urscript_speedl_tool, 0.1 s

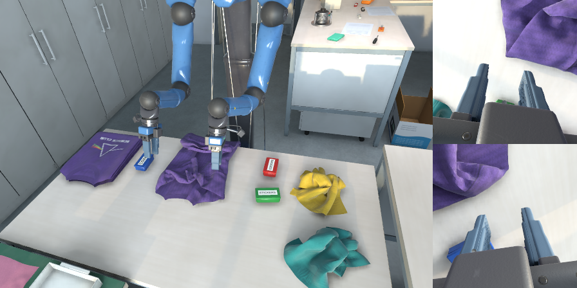R -335 753 899, -12 93 -34, -42 -36 -83, 40. L -61 755 810, -11 93 -34, 16 36 92, 39. Base. Camera 1713, -5 63 78, 100 8 0

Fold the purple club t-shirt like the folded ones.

speedl(in_tool([-0.017, 0.009, 0.006, -0.04, -0.02, 0.45]), a=5) # right
rq_move(147) # right
speedl(in_tool([-0.005, -0.001, 0.005, -0.04, 0.00, -0.37]), a=5) # left
rq_move(149) # left
set_base([0.000, 0.000, 0.00])
